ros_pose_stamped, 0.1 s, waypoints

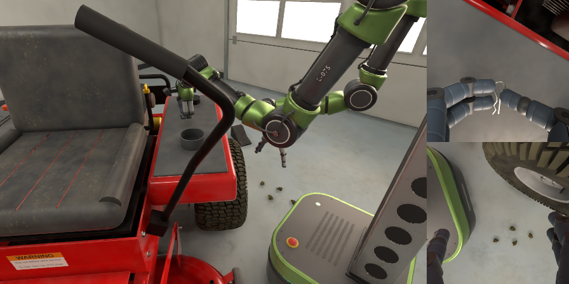R 389 -59 469, 4 11 -99, 99 -14 2, 126, tips 0 -75 146, 12 74 147, -12 74 147. L 658 214 704, 18 3 -98, 90 -42 15, 5, tips 0 11 130, 12 -11 131, -12 -11 132. Camera -13 798 1145, 55 -63 -54, -76 -65 -1
right_pose: {position: {x: 0.3888, y: -0.0594, z: 0.4686}, orientation: {x: -0.753, y: -0.655, z: -0.052, w: 0.031}}
right_gripper: {position: 0.1261}
right_thumb: {thumb_x: 0.0000, thumb_y: -0.0748, thumb_z: 0.1456}
right_index: {index_x: 0.0115, index_y: 0.0736, index_z: 0.1467}
right_middle: {middle_x: -0.0115, middle_y: 0.0736, middle_z: 0.1467}
left_pose: {position: {x: 0.6581, y: 0.2137, z: 0.7040}, orientation: {x: 0.838, y: 0.537, z: 0.083, w: 0.037}}
left_gripper: {position: 0.0053}
left_thumb: {thumb_x: 0.0000, thumb_y: 0.0111, thumb_z: 0.1296}
left_index: {index_x: 0.0115, index_y: -0.0113, index_z: 0.1312}
left_middle: {middle_x: -0.0115, middle_y: -0.0112, middle_z: 0.1315}

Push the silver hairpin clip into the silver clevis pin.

right_pose: {position: {x: 0.3888, y: -0.0597, z: 0.4693}, orientation: {x: -0.752, y: -0.656, z: -0.052, w: 0.031}}
left_pose: {position: {x: 0.6347, y: 0.2040, z: 0.7120}, orientation: {x: 0.848, y: 0.509, z: 0.141, w: 0.030}}
left_gripper: {position: 0.0000}
left_thumb: {thumb_x: 0.0000, thumb_y: -0.0127, thumb_z: 0.1077}
left_index: {index_x: 0.0115, index_y: 0.0088, index_z: 0.1182}
left_middle: {middle_x: -0.0115, middle_y: 0.0099, middle_z: 0.1176}
